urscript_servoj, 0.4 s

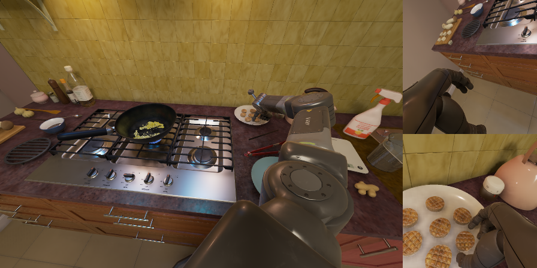R joints 78 84 -110 52 65 -46 107, 311 -847 27, 29 -10 -95, -34 -94 0, 31, tips 15 15 124, 15 78 125, 6 44 74, -10 40 66, -21 39 60. L joints 88 79 -72 133 70 -80 55, 383 291 224, 0 0 -100, -100 0 0, 68, tips 15 -5 125, 24 -88 125, 7 -89 126, -10 -41 66, -22 -39 59. Torso joints 380. Base. Head -46 42. Camera 49 -62 569, 52 -53 -67, -72 -70 0
servoj([1.3637, 1.4592, -1.9168, 0.9106, 1.1331, -0.8095, 1.8653]) # right
rq_move(173) # right
set_thumb([0.015, 0.015, 0.124]) # right
set_index([0.015, 0.078, 0.125]) # right
set_middle([0.006, 0.044, 0.074]) # right
set_ring([-0.010, 0.040, 0.066]) # right
set_little([-0.021, 0.039, 0.060]) # right
servoj([1.5364, 1.3707, -1.2624, 2.3222, 1.2252, -1.3954, 0.9604]) # left
rq_move(74) # left
set_thumb([0.015, -0.005, 0.125]) # left
set_index([0.024, -0.088, 0.125]) # left
set_middle([0.007, -0.089, 0.126]) # left
set_ring([-0.010, -0.041, 0.066]) # left
set_little([-0.022, -0.039, 0.059]) # left
set_torso([0.380])
set_base([0.000, 0.000, 0.0000])
set_head([-0.8009, 0.7322])

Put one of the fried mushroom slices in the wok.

servoj([1.3515, 1.4521, -1.9208, 0.9024, 1.1398, -0.7991, 1.8718]) # right
rq_move(178) # right
set_thumb([0.015, 0.018, 0.124]) # right
set_index([0.015, 0.076, 0.125]) # right
set_middle([0.006, 0.044, 0.075]) # right
set_ring([-0.009, 0.040, 0.066]) # right
set_thumb([0.015, -0.006, 0.125]) # left
set_middle([0.007, -0.090, 0.126]) # left
set_base([0.000, 0.000, -0.0001])
